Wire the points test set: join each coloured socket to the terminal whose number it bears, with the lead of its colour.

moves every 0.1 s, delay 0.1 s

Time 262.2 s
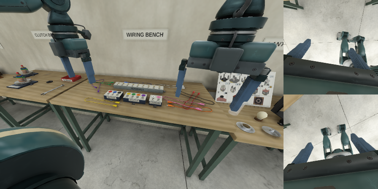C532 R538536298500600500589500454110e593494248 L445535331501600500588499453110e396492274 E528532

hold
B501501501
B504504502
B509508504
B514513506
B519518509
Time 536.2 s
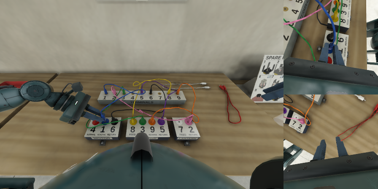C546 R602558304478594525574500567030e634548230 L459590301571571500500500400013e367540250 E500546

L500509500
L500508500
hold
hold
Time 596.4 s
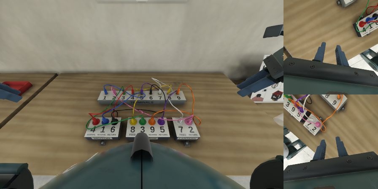C546 R587555305474595518562502579030e635537237 L396558303523594526574500433029e365540225 E500546

R547506496503516501500e499528474
R536508497502510501500
R522506499501505500500
R510503499
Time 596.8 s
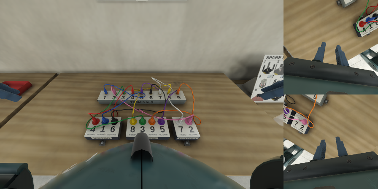C546 R601557304476594525574500568030e634545230 L396558303523594526574500433029e365540225 E500546

hold
hold
hold
hold
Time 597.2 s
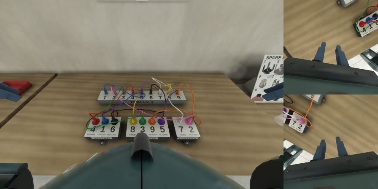C546 R603558304477594525574500567030e634546228 L396558303523594526574500433029e365540225 E500546

hold
hold
hold
hold
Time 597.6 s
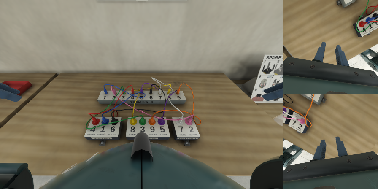C546 R603558304477594525574500567030e634546228 L396558303523594526574500433029e365540225 E500546

hold
hold
hold
hold
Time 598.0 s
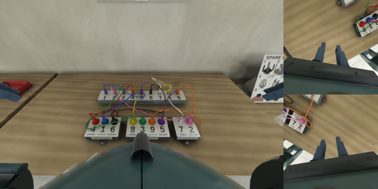C546 R603558304477594525574500567030e634546228 L396558303523594526574500433029e365540225 E500546

done
